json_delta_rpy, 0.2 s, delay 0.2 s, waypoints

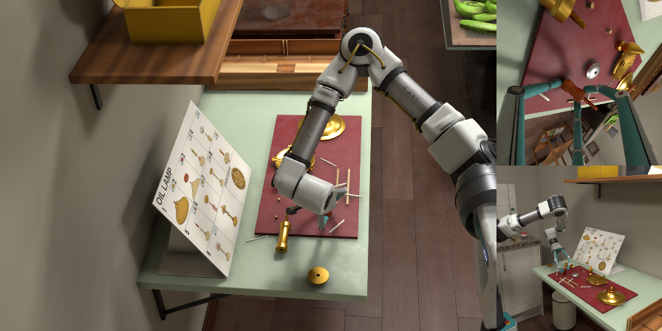R 390 -407 874, -10 -68 -73, -11 -72 69, 43, tips 0 -48 200, 15 7 200, -18 6 200. Base. Camera 384 891 2134, 12 -75 -65, -99 -8 -10

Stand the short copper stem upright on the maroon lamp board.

{"arm": {"position": {"x": 0.7, "y": 0.1, "z": -0.8}, "rotation": {"roll": 0.1, "pitch": 0.0, "yaw": 0.0}, "grip": 0.16, "thumb": {"thumb_x": 0.0, "thumb_y": -8.2, "thumb_z": 0.2}, "index": {"index_x": -16.8, "index_y": -0.6, "index_z": -4.7}, "middle": {"middle_x": 18.3, "middle_y": -0.5, "middle_z": -4.7}}, "base": {"forward": 0.0, "left": 0.6, "turn_left": 0.0}}
